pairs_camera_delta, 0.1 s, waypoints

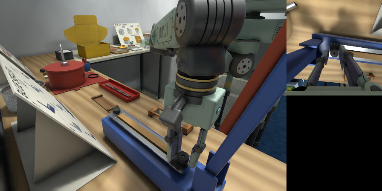R 84 117 322, 0 89 46, -77 -29 57, 31. Base. Camera 1161, 0 -89 -46

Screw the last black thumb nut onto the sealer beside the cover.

position x=+0 y=+0 z=+1 rotation rx=+0.0 ry=-26.7 rz=-13.7 | base forward=+0 left=+0 turn_left=+0.0
